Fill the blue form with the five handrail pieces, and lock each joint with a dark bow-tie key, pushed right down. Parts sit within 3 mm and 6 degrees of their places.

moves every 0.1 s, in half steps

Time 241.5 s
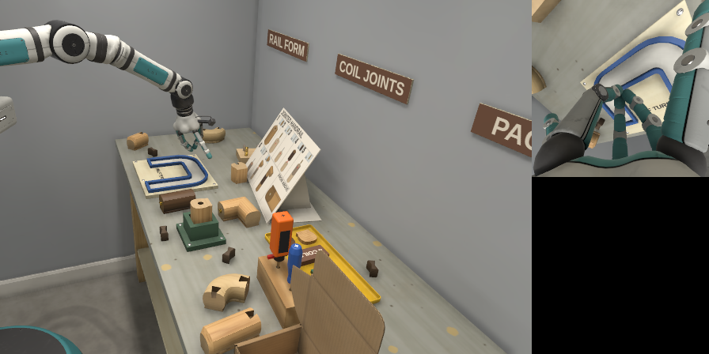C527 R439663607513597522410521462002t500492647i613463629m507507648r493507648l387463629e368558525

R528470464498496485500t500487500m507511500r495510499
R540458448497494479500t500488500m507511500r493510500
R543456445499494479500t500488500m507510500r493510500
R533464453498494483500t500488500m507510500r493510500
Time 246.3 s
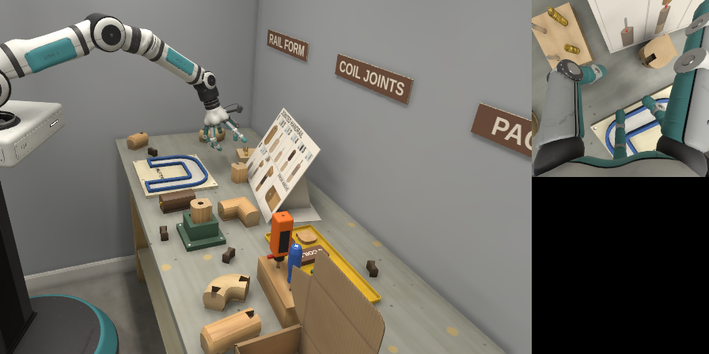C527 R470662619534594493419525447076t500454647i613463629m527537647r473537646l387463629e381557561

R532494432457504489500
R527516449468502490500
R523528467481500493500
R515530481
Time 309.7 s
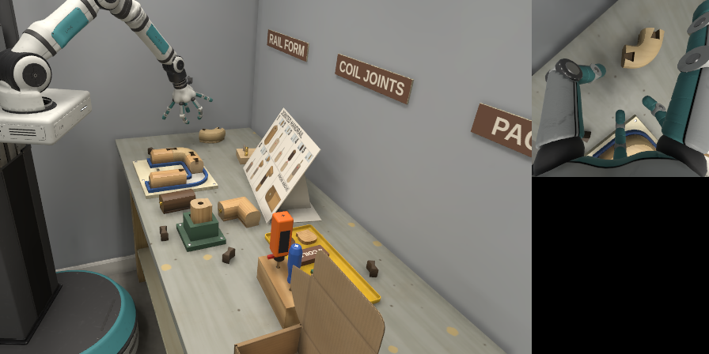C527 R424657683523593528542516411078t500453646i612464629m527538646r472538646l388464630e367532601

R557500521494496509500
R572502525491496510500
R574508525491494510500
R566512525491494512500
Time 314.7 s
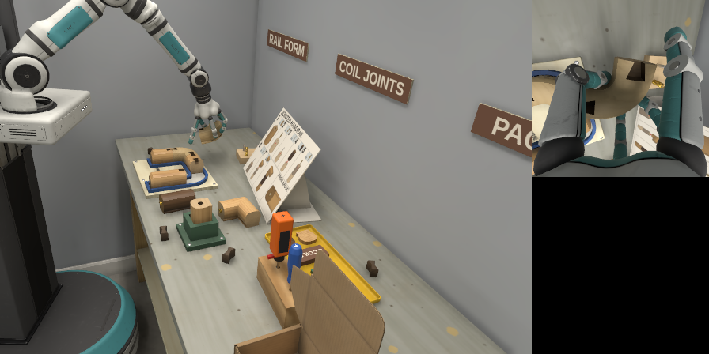C527 R454658640521594526582498442052t500465646i591470645m519527646r481527646l400467640e382527582

R495488373490484498500
R495490373489486501500
R494492372488486505500i498500500
R493498374491484512500
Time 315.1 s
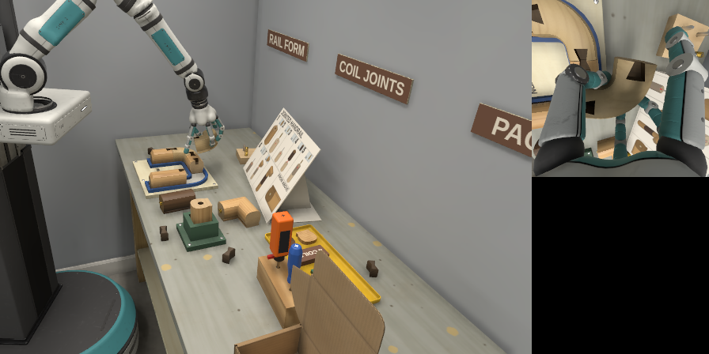C527 R453656609517596521589495454052t500465646i591471644m519527646r481527646l400467640e381520569

R492506378493482521500
R493516389495480528500
R494530412497480528500
R495548449499488518500
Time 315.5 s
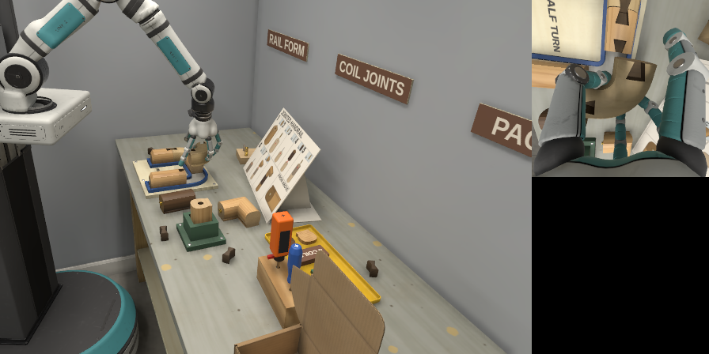C527 R451662587496598519594510467052t500465646i589471645m519527646r481527646l400467640e387522559

R493554480500496508500t500523490i500501501m491481492r510481492
R493548494
R494534499
R496516499
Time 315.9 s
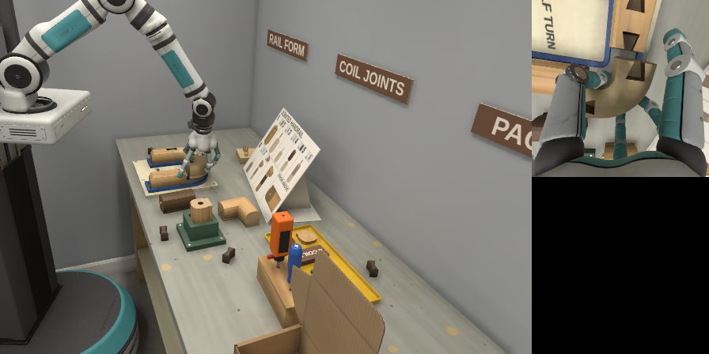C527 R450671586494598519594512467052t500465646i590471645m520527646r481527646l400467640e394529559

R499504498
hold
hold
hold
R484506506
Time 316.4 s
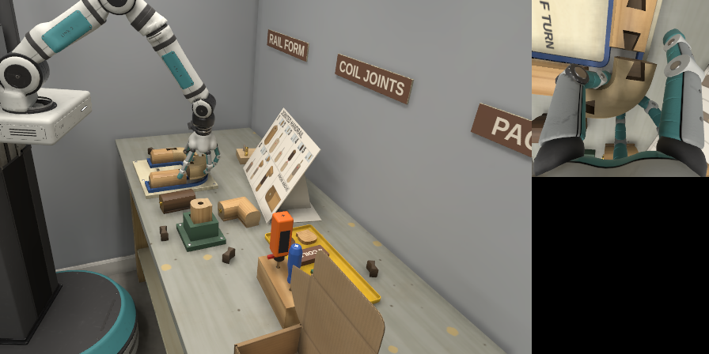C527 R450672586494598519594512467052t500465646i589471645m520527646r481527646l400467640e394530559

R472516511500500502500t500523489m491482491r508481491
R480518507
R492516500
R497516497
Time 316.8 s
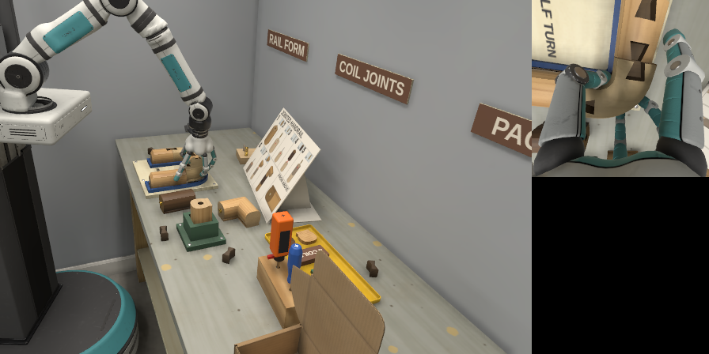C527 R447676588493598519594513467051t500465646i589471645m520527646r481526646l400467640e395531561

R499514498
R499510498
R499506498
R499502498
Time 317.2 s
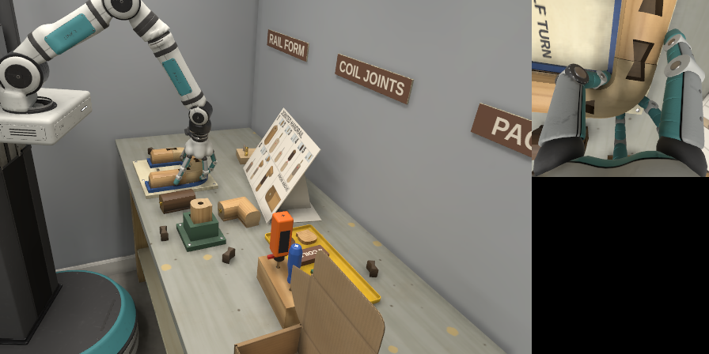C527 R446680588493598519594513467051t500464646i590472645m520527646r481526646l400467640e396533561

R499500498
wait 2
Rt500518492m494486494r506486494
Rt500506498m498495498r502495498
Rt500499500i500501500m500501500r500501500
Ri500501500m500501500
Ri500499500m500501500r499501500
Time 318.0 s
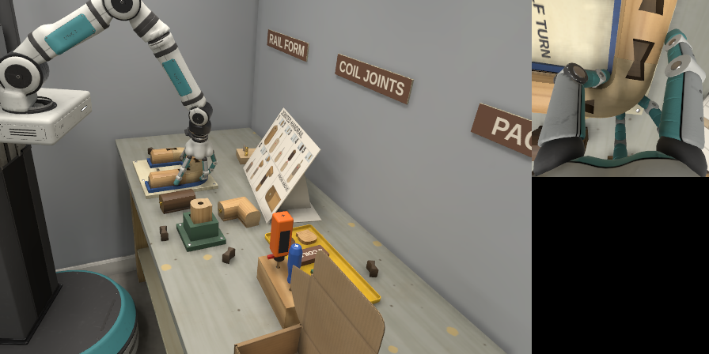C527 R447680588493598519594513467056t500462646i591472645m520528646r480528646l400467640e396533561

Rt500500499i500499500m501500500
Rt500498500m502502500r498502500
Rt500493500i507497496m506507500r495507500l496499497
Rt500492500i513495492m505506500l493498495
Rt500496500i513495492m503505500
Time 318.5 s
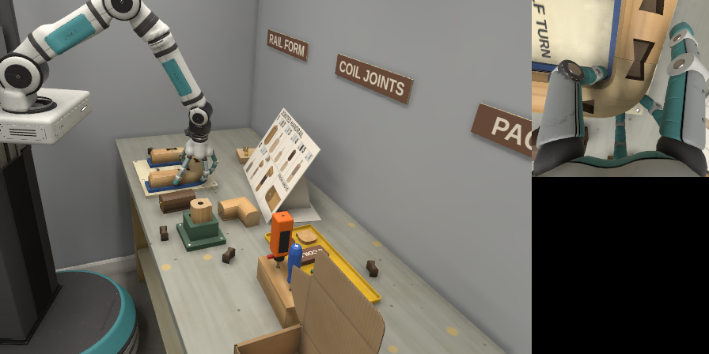C527 R447680588493598519594513467070t500455646i599468640m525534647r475534647l396466637e396533561

R499496498t500501500i512495491l494498495
R499482496i510496492
R500462492i508497493l496499497
R503442482499506498500i506498495l496499497
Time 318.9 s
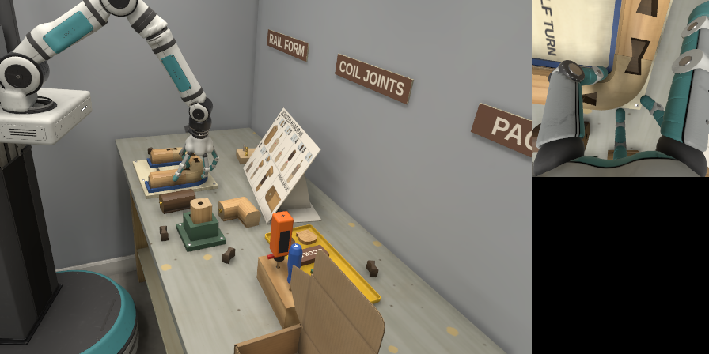C527 R447676587493598519594513467070t500457646i610464632m525535647r475535647l393465635e395531560

R505428472497514495500l496499497
R508430453497534487500l496499496
R511442433495556480500
R512452422498566477500l497499497
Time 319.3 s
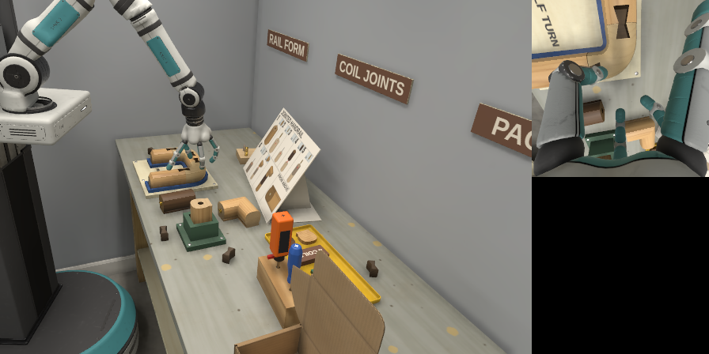C527 R450661575510598515579501439070t500457646i612463629m525535647r475535647l389464630e385519554

R514458423502568476500
R515462417505570481500
R517466411508572484500
R518470406511572488500
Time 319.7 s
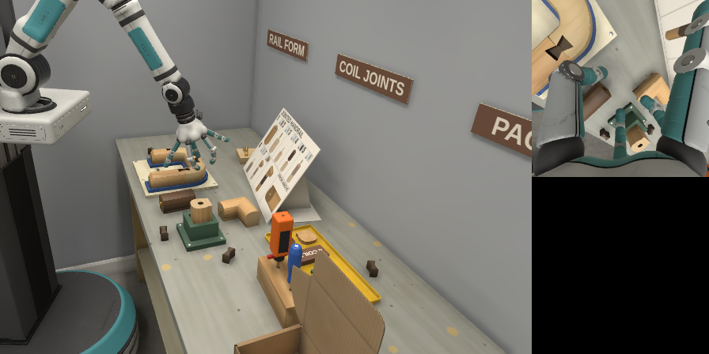C527 R454653556531595509535497407070t500457646i613463629m525535647r475535647l387464629e376511547

R519472402514572493500
R522476398516572496500
R523480394517570496500
R523484392519570499500
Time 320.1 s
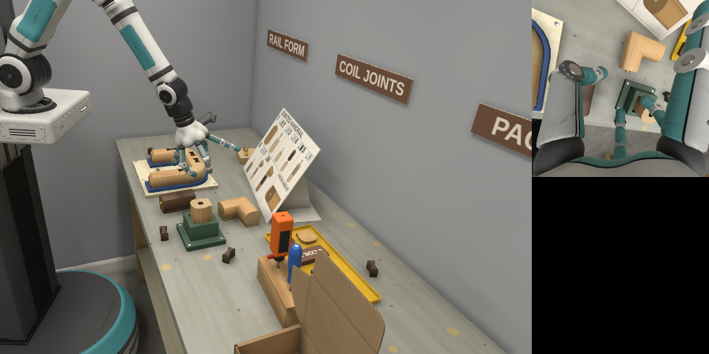C527 R460648534537593503482510402070t500457646i613463629m525535647r475535647l387464629e374510539

R526486391519572499500
R526492391519572499500
R526496389519572497500
R528500392521570497500
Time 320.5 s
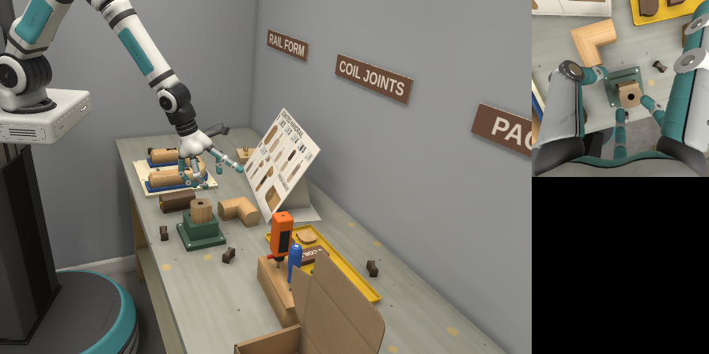C527 R466647510537593497434524429070t500457646i613463629m525535647r475535647l387464629e376512530

R527506395523570498500
R525516401527570501500
R525524409531570502500
R522534421532568502500
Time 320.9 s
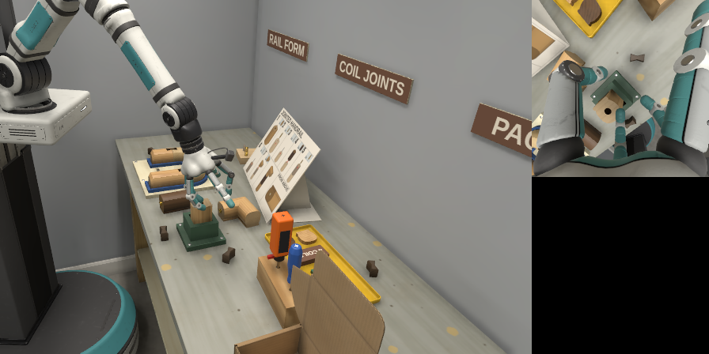C527 R472651489535594498408534480070t500457646i613463629m525535647r475535647l387464629e382520520

R519542433536566505500
R517544442535560507500
R516544453531552508500
R515548465523542506500
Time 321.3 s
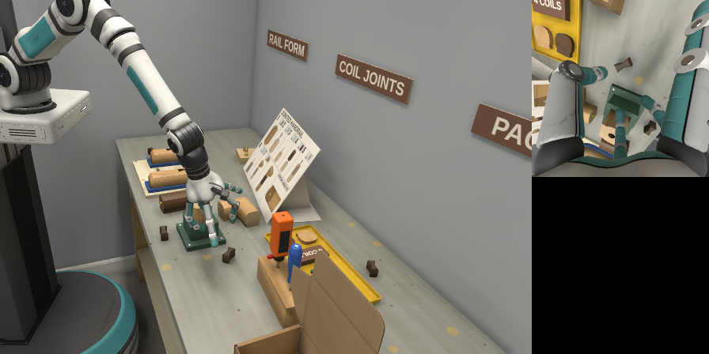C527 R476662477530595508408527528070t500457646i613463629m525535647r475535647l387464629e390532509

R514550477515530504500
R513544491508516502500
R512536503
R507522506
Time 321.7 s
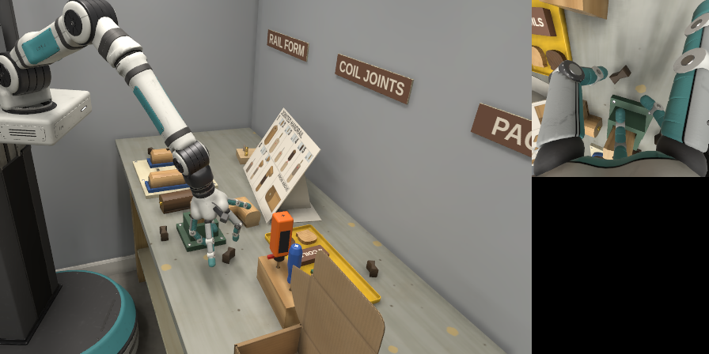C527 R479671475530595510411523540070t500457646i613463629m525535647r475535647l387464629e395542505

hold
R498500501
hold
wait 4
R497498503
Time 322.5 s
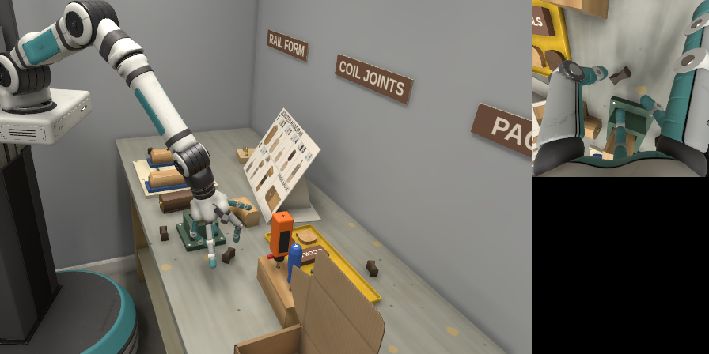C527 R479672475530595510411524539070t500457646i613463629m525535647r475535647l387464629e395543505

hold
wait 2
Rt500503500m498497500r502497500
Rt500506500m496494500r504494500
Rt500509500m494492500r506492500
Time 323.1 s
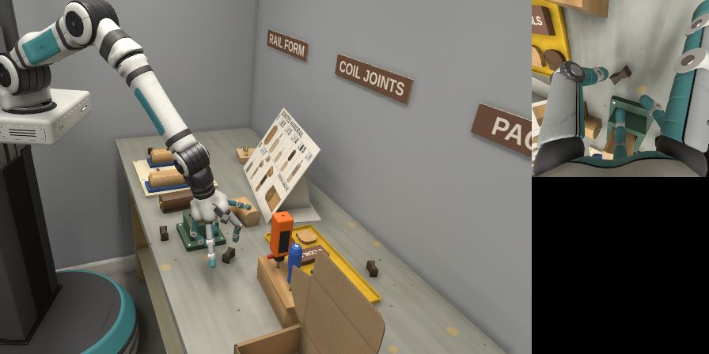C527 R479672476530595510411524539065t500460646i613463629m524533647r476533647l387464629e395543505

Rt500510500m494491500r507491500
Rt500511500m493490500r507491500
Rt500511500m493491500r507491500
Rt500505498m497496498r503496498l501500501
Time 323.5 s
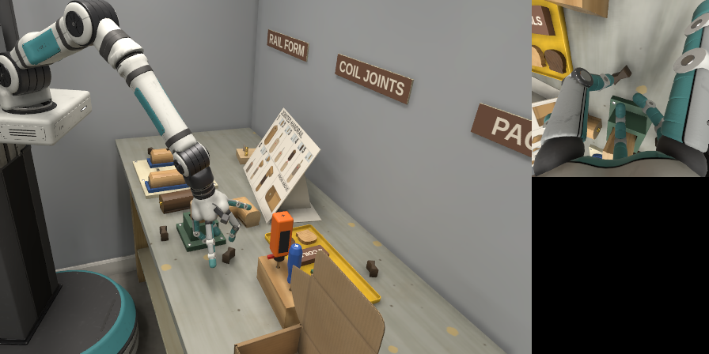C527 R479672476530595510411524539039t500473646i613463629m516522647r484523647l387464629e395543505

Rt500499500m499499500r500499500l500499500
Rt500501501m499498500r501498500l500499500
Rt500503499m498497499r502497499l501500501
Rt500513494i497501502m493490495r507490495l503502503
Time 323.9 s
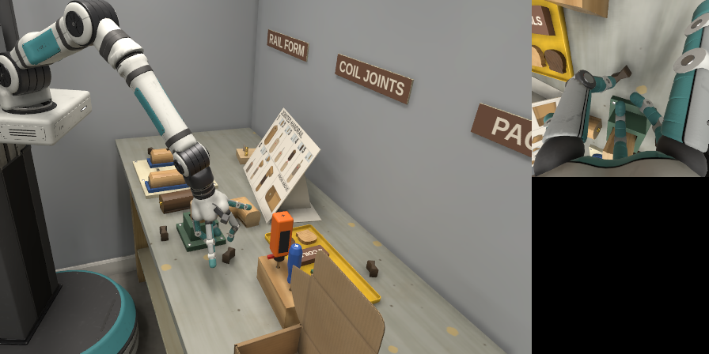C527 R479672476530595510411524539031t500476645i612463630m514519646r486519646l388463629e395543505

Rt500501500i500500499m499499500r501499500l500501500
Rt500501500i500500499m499499500r501499500
Rt500506498i497501503m497495498r503496498l502501502
Rt500498502i502500499m502502502r498502502l499499499
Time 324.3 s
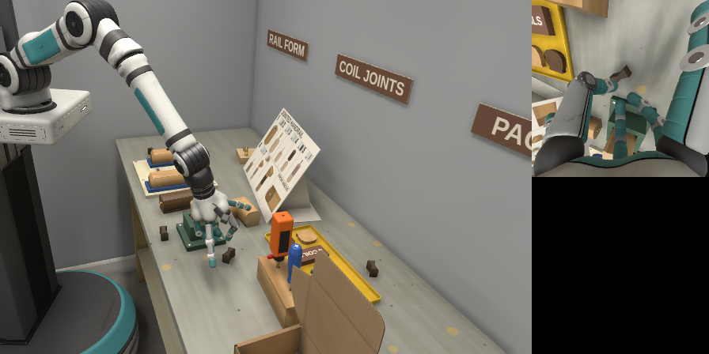C527 R479672476530595510411524539019t500483643i611464631m510514644r489515644l389464631e395543505

Rt500501500i500500501m499498500r501498500l501500501
R501506502t500494504i502499498m503505503r497504503l498499498
R505520503
R509538504
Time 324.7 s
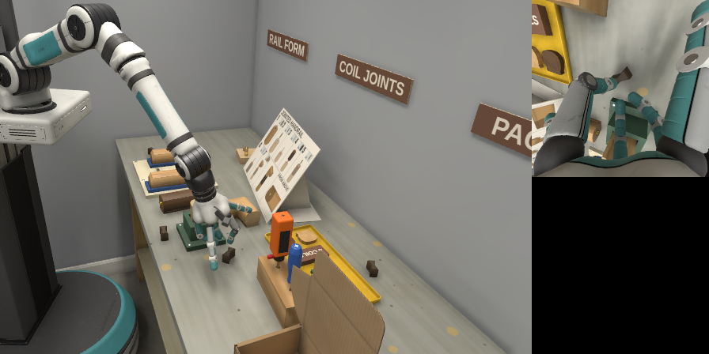C527 R480675476530595510411524539028t500478647i612463630m513518646r487517646l388463629e396544505

R513550507t500499500i501500499
R513550507
R511538507
R505522503
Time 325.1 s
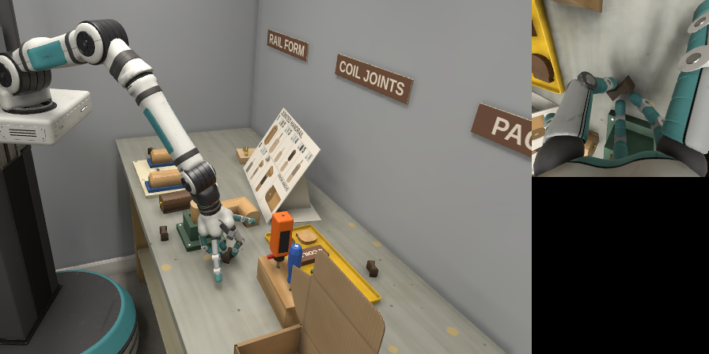C527 R483685477530595510411524539029t500477646i613463629m513518647r487518647l387463629e400553504

R501508502
hold
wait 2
Rt500503500m498497500r502497500
Rt500505500m497496500r503496500
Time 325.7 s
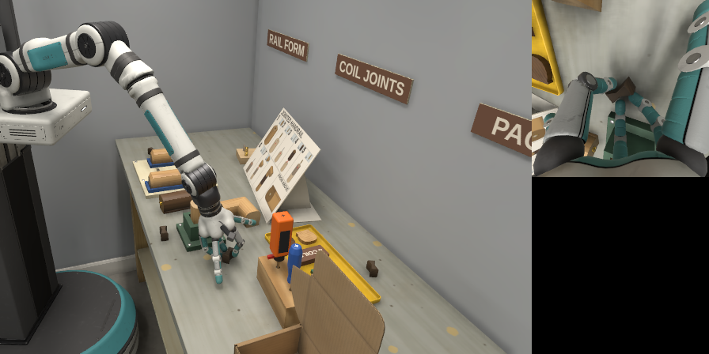C527 R484686477530595510411524539028t500478646i613463629m513518647r487518647l387463629e401554504

Rm497495500r503496500
Rt500505500m497495500r503496500
Rt500505500m497495500r503496500
Rt500505500m496495499r503495499
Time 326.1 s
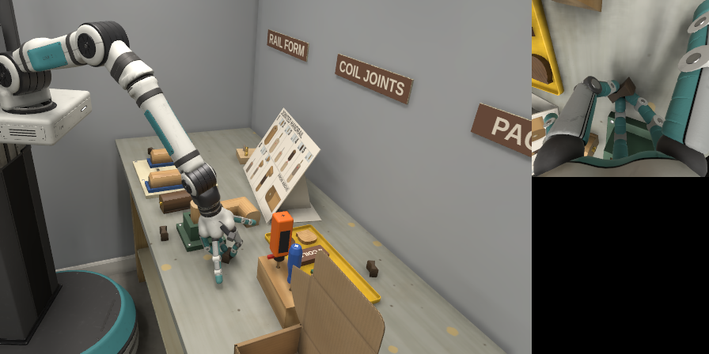C527 R484686477530595510411524539017t500484647i613463629m510513647r490513647l387463629e401554504

Rt500501499m499498499r501499499
Rt500506496i498501502m497495496r503495496l501500501
Rt500512492i494502505m495491494r506491494l504501504
Rt500516490m493488492r507488492l506502506
